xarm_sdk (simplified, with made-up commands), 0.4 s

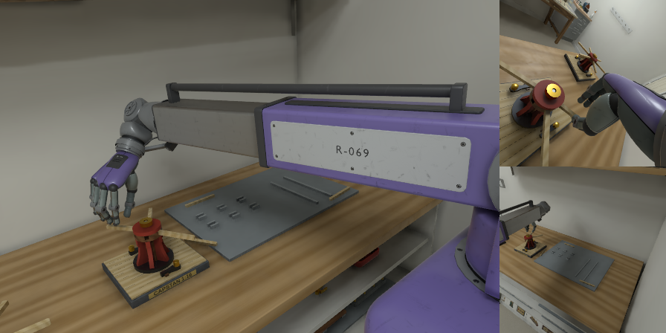R 704 271 131, 0 15 -99, -54 84 13, 26, tips 15 27 122, 21 68 123, 4 68 123, -12 68 120, -28 71 108. Base. Camera -27 439 498, 76 -54 -37, -60 -79 -7
arm.set_servo_cartesian([704.2, 271.4, 130.5, 172.8, 4.7, -147.9])
arm.set_gripper_position(240)
arm.move_thumb(15.3, 27.0, 122.0)
arm.move_index(20.9, 68.2, 123.1)
arm.move_middle(3.9, 68.4, 122.9)
arm.move_ring(-12.3, 68.3, 119.6)
arm.move_little(-27.9, 70.7, 107.7)
base.move(0.0, 0.0, 0.0)

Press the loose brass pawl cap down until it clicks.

arm.set_servo_cartesian([704.5, 270.9, 123.3, 172.2, 4.6, -147.5])
arm.set_gripper_position(244)
arm.move_thumb(15.1, 26.9, 121.8)
arm.move_index(20.9, 68.5, 123.0)
arm.move_ring(-12.4, 68.2, 119.6)
arm.move_little(-27.5, 70.5, 107.5)
base.move(0.1, -0.1, 0.0)
